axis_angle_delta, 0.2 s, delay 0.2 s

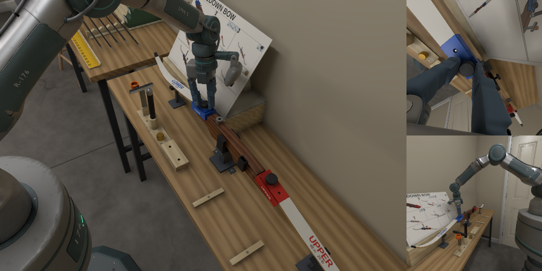R 592 315 168, 7 -19 -98, 84 -52 16, 30. Base. Camera 389 -381 843, 17 63 -76, 97 -23 3

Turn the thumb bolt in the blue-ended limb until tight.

position: 0.0 0.0 0.0; rotation: -0.01 -0.09 -1.00 1.2; gripper: 4.5
base: 0.0 0.0 0.0
